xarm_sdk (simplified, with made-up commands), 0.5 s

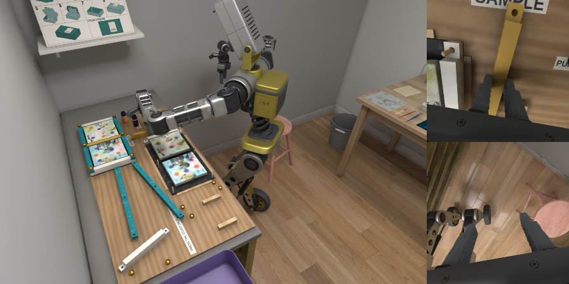R 329 -309 133, 0 0 -100, 17 -99 0, 66. L 500 245 47, 0 0 -100, 75 -66 1, 19. Base. Camera -365 1145 944, 36 -68 -63, -89 -46 -1
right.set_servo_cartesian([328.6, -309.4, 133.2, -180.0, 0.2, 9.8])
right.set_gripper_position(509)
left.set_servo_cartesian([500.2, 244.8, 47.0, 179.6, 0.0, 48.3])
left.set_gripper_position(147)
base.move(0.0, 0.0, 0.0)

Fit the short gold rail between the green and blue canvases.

left.set_servo_cartesian([500.1, 244.8, 70.1, 179.6, 0.1, 48.3])
left.set_gripper_position(0)
